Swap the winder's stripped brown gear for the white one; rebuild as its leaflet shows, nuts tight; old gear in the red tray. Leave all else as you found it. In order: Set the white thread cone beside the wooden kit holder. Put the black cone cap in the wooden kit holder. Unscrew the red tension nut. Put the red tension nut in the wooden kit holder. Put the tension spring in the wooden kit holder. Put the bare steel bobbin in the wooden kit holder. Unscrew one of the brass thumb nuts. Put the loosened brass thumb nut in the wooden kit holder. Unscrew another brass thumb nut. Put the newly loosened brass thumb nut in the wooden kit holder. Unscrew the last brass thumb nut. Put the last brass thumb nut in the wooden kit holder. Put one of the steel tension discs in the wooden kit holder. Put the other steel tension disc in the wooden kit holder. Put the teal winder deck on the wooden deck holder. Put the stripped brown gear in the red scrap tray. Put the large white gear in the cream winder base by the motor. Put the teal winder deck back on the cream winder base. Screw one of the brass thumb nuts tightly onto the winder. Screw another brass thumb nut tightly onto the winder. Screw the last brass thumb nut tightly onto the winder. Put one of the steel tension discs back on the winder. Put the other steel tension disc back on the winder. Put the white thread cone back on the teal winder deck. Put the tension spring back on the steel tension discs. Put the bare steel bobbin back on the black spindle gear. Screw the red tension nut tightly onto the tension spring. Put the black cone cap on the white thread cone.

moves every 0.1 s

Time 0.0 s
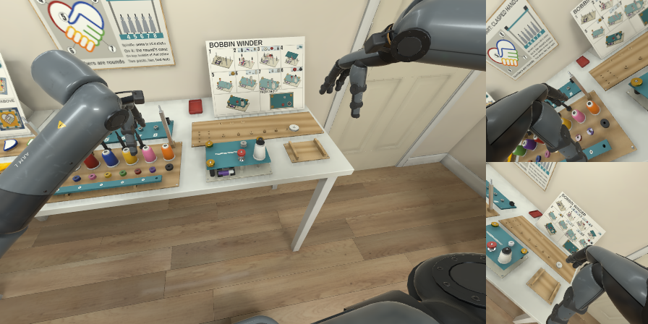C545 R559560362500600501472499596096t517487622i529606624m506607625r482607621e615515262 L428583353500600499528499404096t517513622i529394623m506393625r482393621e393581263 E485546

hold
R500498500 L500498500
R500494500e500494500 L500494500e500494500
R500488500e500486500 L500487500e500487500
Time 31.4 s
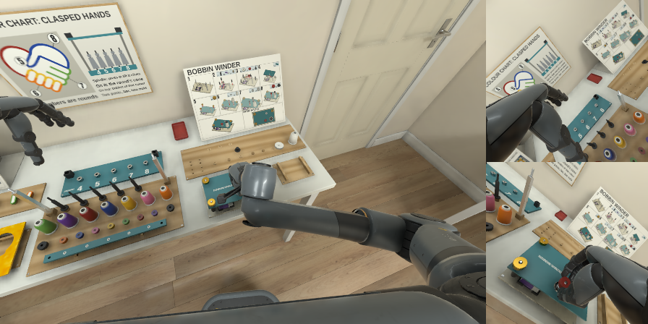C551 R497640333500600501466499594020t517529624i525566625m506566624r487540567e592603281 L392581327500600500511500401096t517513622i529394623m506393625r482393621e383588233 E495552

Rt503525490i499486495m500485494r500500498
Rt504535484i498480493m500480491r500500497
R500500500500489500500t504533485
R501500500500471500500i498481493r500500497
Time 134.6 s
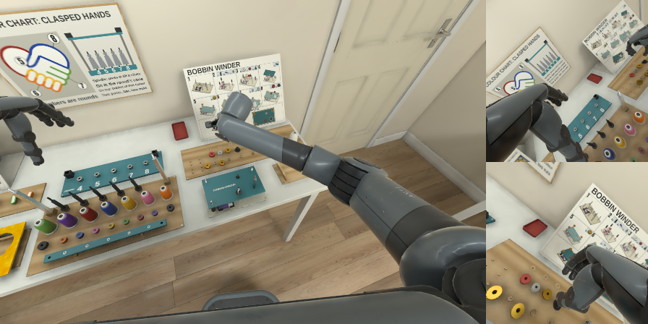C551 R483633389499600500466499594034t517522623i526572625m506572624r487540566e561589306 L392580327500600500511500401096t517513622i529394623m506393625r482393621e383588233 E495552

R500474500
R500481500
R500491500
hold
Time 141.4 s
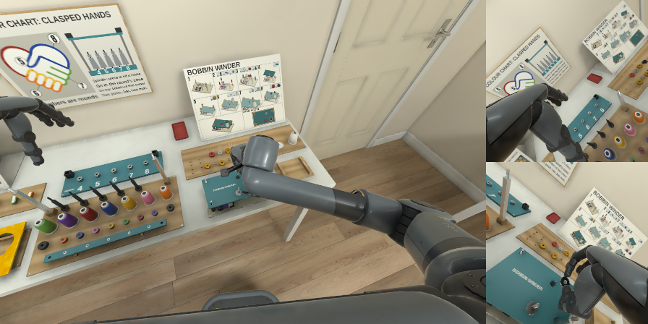C551 R498634349500600500466500594007t517529608i525560609m506544565r487541559e589599287 L392580327500600500511500401096t517513622i529394623m506393625r482393621e383588233 E495552

R503512550e489493516
R503514550
R504514550
R504514551
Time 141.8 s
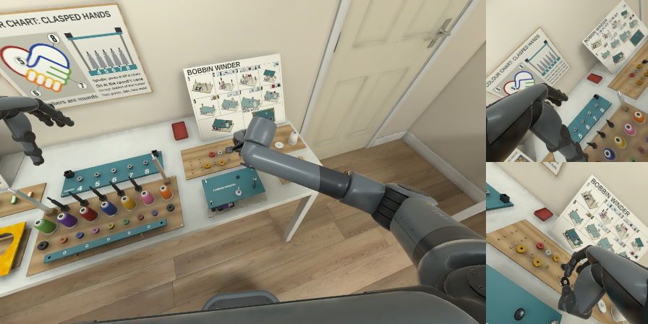C551 R499639371500600499466500594007t517529608i525560609m506544565r487541559e583596295 L392580327500600500511500401096t517513622i529394623m506393625r482393621e383588233 E495552

R503514551
R504514551
R504519545
R503528538
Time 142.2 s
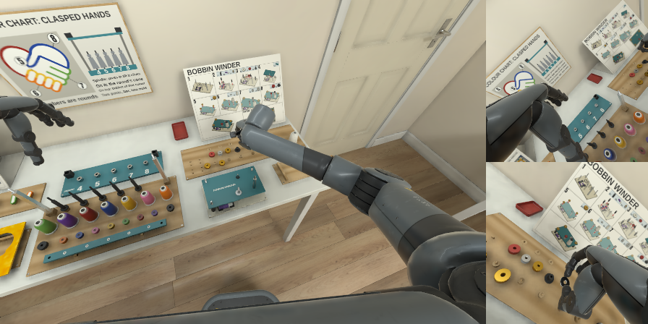C551 R500647392500600499466501594007t517529608i525560609m506544565r487541559e572592302 L392580327500600500511500401096t517513622i529394623m506393625r482393621e383588233 E495552

R502533525
R501532510
R500526501
R500519499
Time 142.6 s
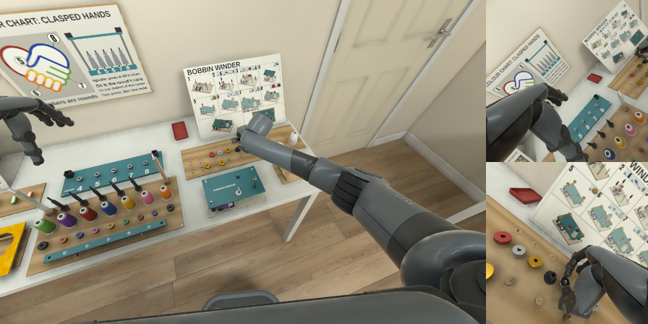C551 R500660396499600500466500594007t517529608i525560609m506544565r487541559e563593303 L392580327500600500511500401096t517513622i529394623m506393625r482393621e383588233 E495552

R500511499
hold
hold
Rt501504498i500496499m500501500r500501499
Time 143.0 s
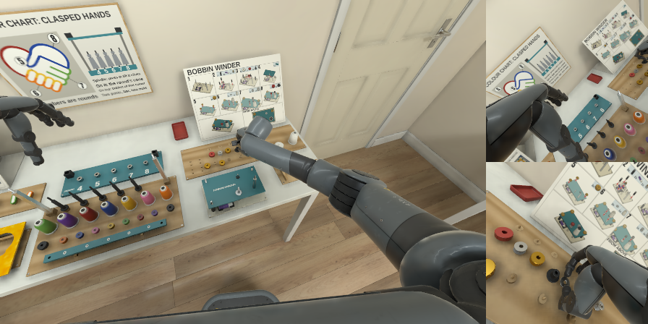C551 R500661396499600500466500594007t517529608i525560609m506544565r487541559e562594302 L392580327500600500511500401096t517513622i529394623m506393625r482393621e383588233 E495552

hold
hold
Rt501503499i500497499
Rt500501500i500499500
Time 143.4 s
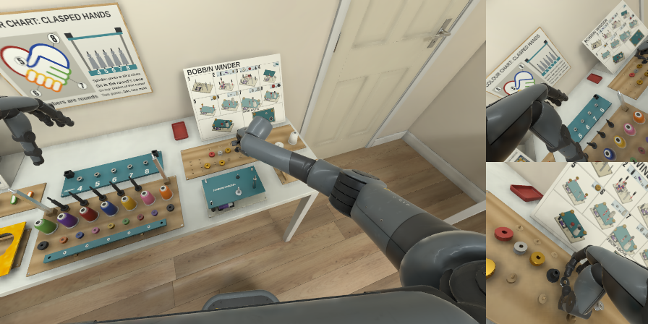C551 R500661396499600500466500594007t517529608i525560609m506545565r487542558e562594302 L392580327500600500511500401096t517513622i529394623m506393625r482393621e383588233 E495552

Rt500499500i500501500
Rt500498500i500502500
Rt500497500i500503500
Rt500497500i500503500
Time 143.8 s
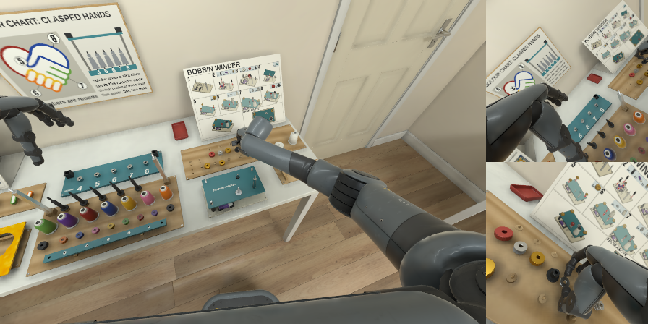C551 R500661396499600500466500594010t517527608i525562609m506545565r487542558e562594302 L392580327500600500511500401096t517513622i529394623m506393625r482393621e383588233 E495552

Rt500495500i501507500m500499502r500499502
Rt500498500i501507500m500499505r500499505
Ri500504500m500500506r500498506
Rm500500506r500499505
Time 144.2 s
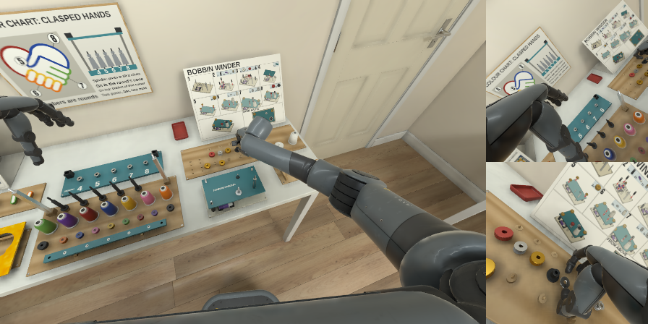C551 R500661396499600500466500594016t517524608i526568609m506544570r487541563e562594302 L392580327500600500511500401096t517513622i529394623m506393625r482393621e383588233 E495552

R500497500m500500505r500499504e503496502
R500488500
R501478500m500500502
R500470498r500500501
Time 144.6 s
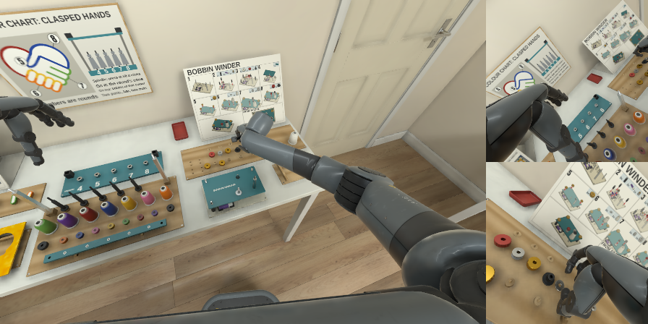C551 R500655396499600500466499594015t517524608i526568609m506544574r487540566e564593303 L392581327500600500511500401096t517513622i529394623m506393625r482393621e383588233 E495552

R500465492
R498468477
R498475461
R497482452e529507485
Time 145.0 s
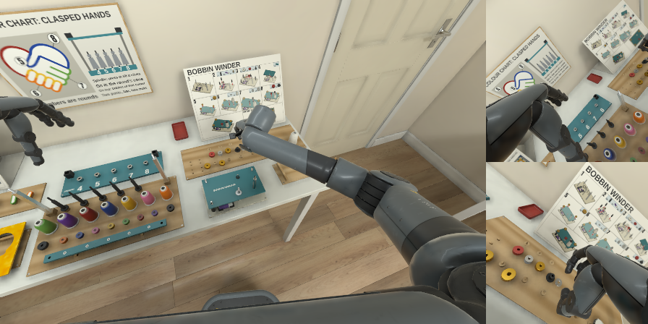C551 R500642384499600501466499594015t517524608i526568609m506544575r487540567e575593301 L392581327500600499511499401096t517513622i529394623m506393625r482393621e383588233 E495552

R497486449
R497489448
R496490447
R496489447
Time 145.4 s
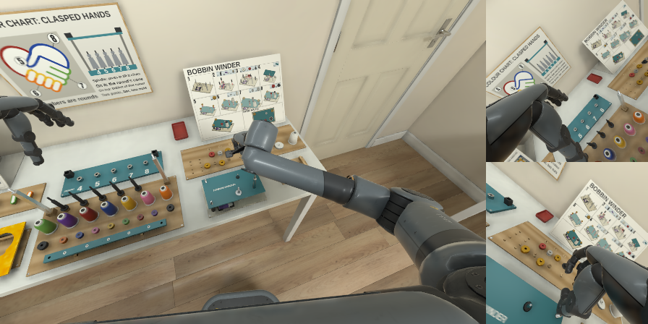C551 R499636361499600501466499594015t517524608i526568609m506544575r487540567e585597293 L392580327500600499511499401096t517513622i529394623m506393625r482393621e383588233 E495552

R496489447e514506484
R496490447e512505486
R496495450
R497512460
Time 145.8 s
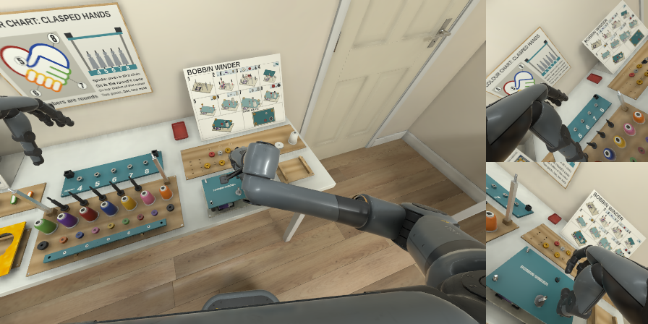C551 R498633339499600501466499594015t517524608i526568609m506544575r487540567e591600286 L392580327500600500511500401096t517513622i529394623m506393625r482393621e383588233 E495552

R498529472
R499534486
R500531496
R500523499
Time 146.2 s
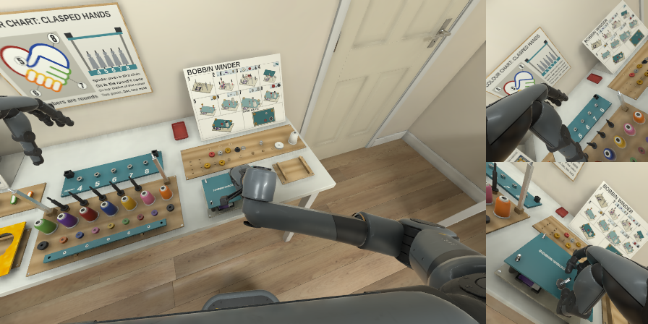C551 R497647334500600500466500594015t517524608i526568609m506544575r487540567e591604279 L392580327500600500511500401096t517513622i529394623m506393625r482393621e383588233 E495552

R500515499
R500507500
R500502500
hold
hold
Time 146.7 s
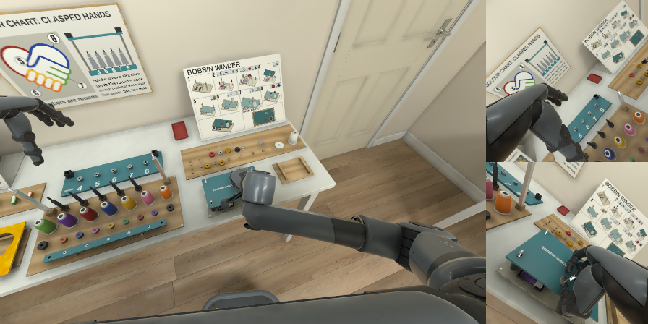C551 R497649334499600501466499594015t517524608i526568608m506544575r487540567e591605278 L392580327500600500511500401096t517513622i529394623m506393625r482393621e383588233 E495552

hold
hold
Rt500505500i499496501
hold
Ri499496500
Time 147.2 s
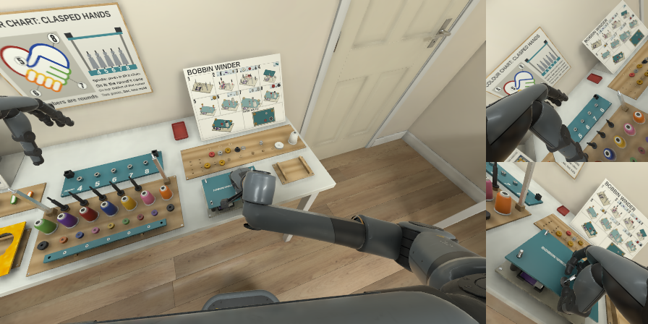C551 R497649334499600501466499594010t517528608i526564609m506544575r487540567e591605278 L392580327500600500511500401096t517513622i529394623m506393625r482393621e383588233 E495552

Rt500502500i499495500
hold
Rt500498500i500496500
Rt500498500i500499500
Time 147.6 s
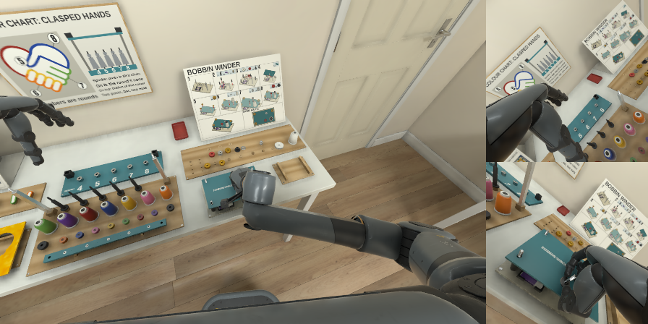C551 R497649334499600500466499594007t517528608i525560609m506544575r487540567e591605278 L392580327500600500511500401096t517513622i529394623m506393625r482393621e383588233 E495552

Rt501501499i500498499m500500499r500500499
Rt501503499i500498499m500500497r500500497
Rt501504499i500497499
Rt500503499m500500497r500500497
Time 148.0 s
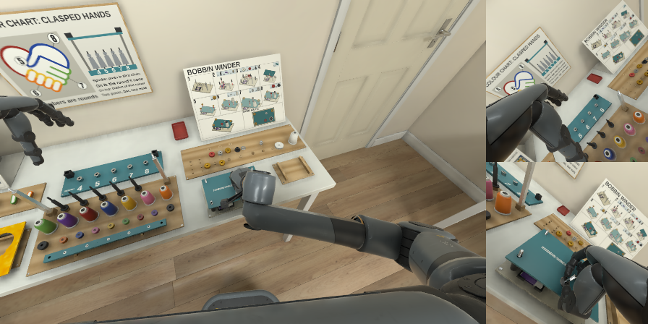C551 R497649334499600500466499594007t518529607i525561609m506544572r487540564e591605278 L392580327500600500511500401096t517513622i529394623m506393625r482393621e383588233 E495552

Rt500503499i500496499m500500497r500500497
Rm500500497r500500497
R500498500m500500497r500500497
R500490500e502495505
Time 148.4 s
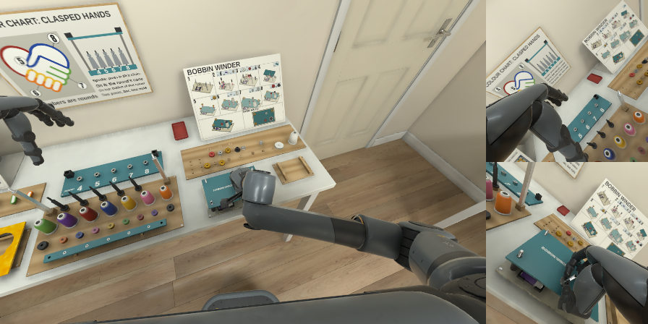C551 R497649334500600500466500594007t517529607i525560609m506544568r487540560e591605278 L392580327500600500511500401096t517513622i529394623m506393625r482393621e383588233 E495552

R500481500m500500497r500501498
R500478500
R500478500
R500477500i500496498r500501499
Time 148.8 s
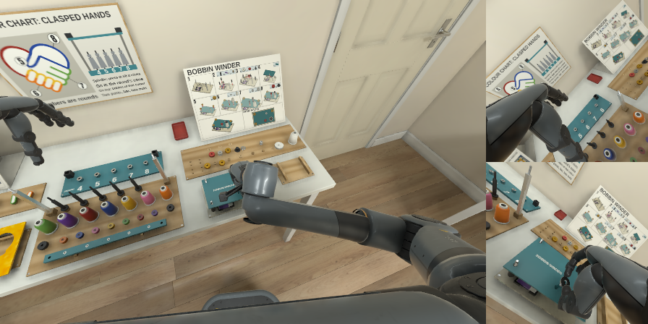C551 R497639334499600500466500594007t517529608i525560609m506544566r487541559e592603281 L392580327500600500511500401096t517513622i529394623m506393625r482393621e383588233 E495552

R501474503
R503469511
R505472522
R508485537e500486516
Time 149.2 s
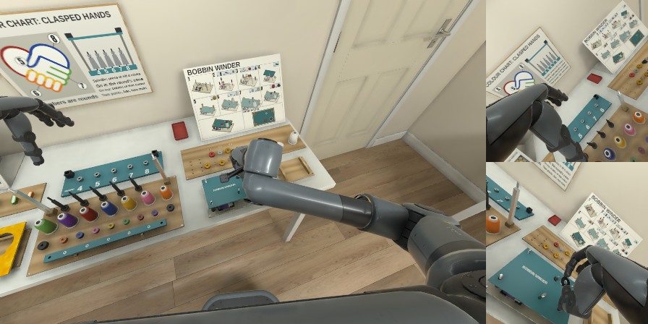C551 R499628341499600500466500594007t517529608i525560609m506544566r487542558e591600285 L392580327500600500511500401096t517513622i529394623m506393625r482393621e383588233 E495552

R512498547e500486515
R513504551e498489514
R513506551
R512505551
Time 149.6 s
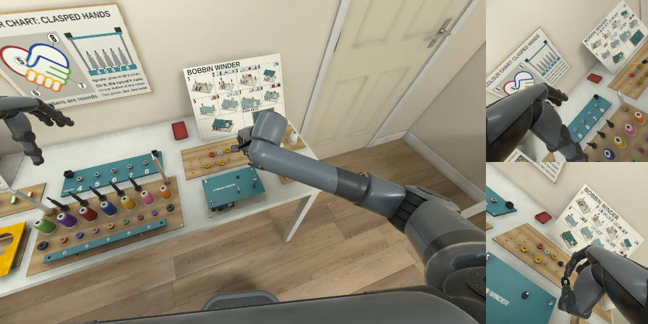C551 R504629363500600500466500594007t517529608i525560609m506544566r487542558e590594292 L392580327500600500511500401096t517513622i529394623m506393625r482393621e383588233 E495552

R512505551
R512505551
R512505551
R513506551
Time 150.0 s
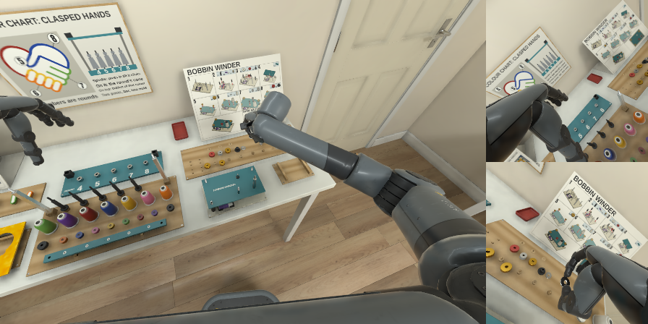C551 R509631386500600499466500594007t517529608i525560609m506544566r487542558e584590299 L392580327500600500511500401096t517513622i529394623m506393625r482393621e383588233 E495552

R512511547
R509524538
R506537525
R503547511e483508500
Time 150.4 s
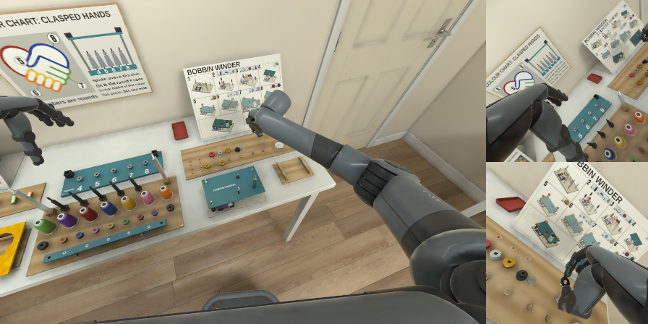C551 R512643400499600499466500594007t517529608i525560609m506544566r487542558e574588304 L392580327500600500511500401096t517513622i529394623m506393625r482393621e383588233 E495552

R501548502e486510497
R500540499
R500531498
R500521499
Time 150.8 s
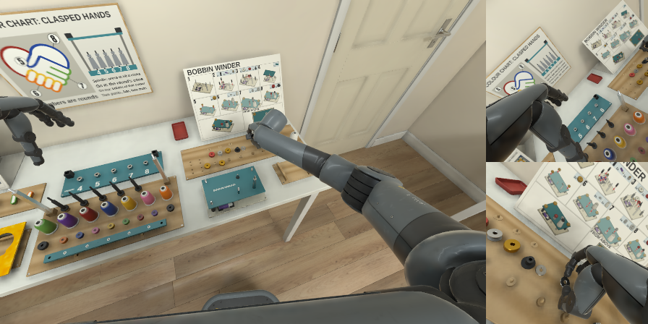C551 R512659400499600500466500594007t517529608i525560609m506544566r487542558e568592303 L392581327500600500511500401096t517513622i529394623m506393625r482393621e383588233 E495552

R500513500
R499506499
R500502499
hold
hold
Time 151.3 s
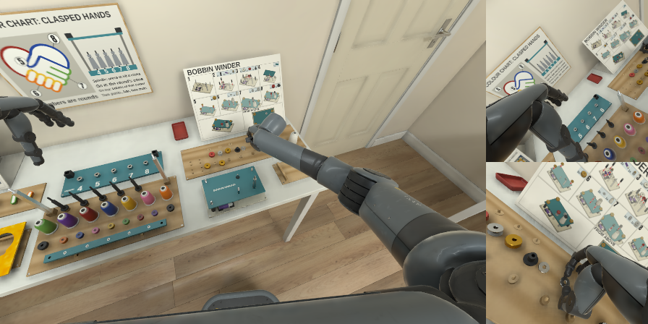C551 R512662401499600500466500594007t517529608i525560609m506544566r487542558e567593303 L392581327500600500511500401096t517513622i529394623m506393625r482393621e383588233 E495552

hold
Rt500501499i500498499
Rt500499500i500501500
hold
Rt500498500i500502500
Rt500497500i500503500
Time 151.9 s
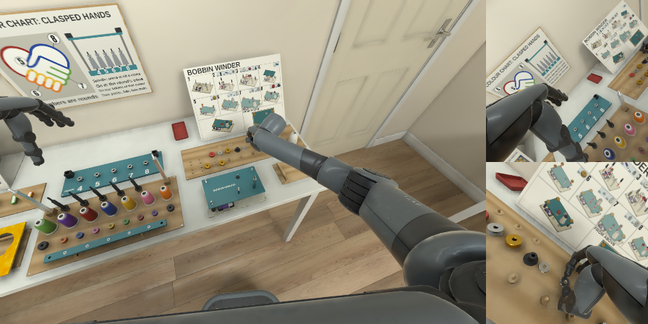C551 R512662400499600500466500594008t517528607i525561609m506544566r487542558e567593303 L392581327500600500511500401096t517513622i529394623m506393625r482393621e383588233 E495552

Rt500495500i500506500
Rt500497500i501506500m500500504r500499504
Rt500499500m500500506r500499505
Rm500500506r500499506
